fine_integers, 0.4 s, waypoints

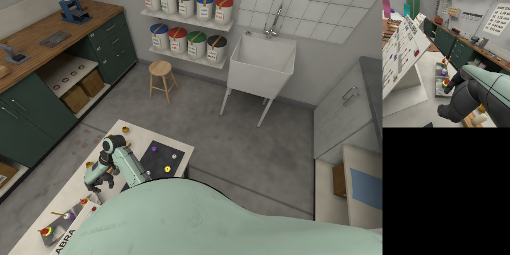R 433 295 134, -26 4 -96, -1 100 4, 20, tips 19 29 148, 20 83 150, 8 53 90, -13 49 80. Base. Camera 98 -23 953, 53 -18 -83, -32 -95 0
43255,29476,13407,168,-28763,-535,1957,1924,2905,14819,2036,8279,14980,793,5265,8966,-1336,4863,7956,0,0,0

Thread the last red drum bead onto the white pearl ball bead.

43097,14214,7343,-2988,-28630,-491,1936,1940,2894,14817,2021,8301,14977,787,5259,8971,-1334,4862,7966,34,-1,0
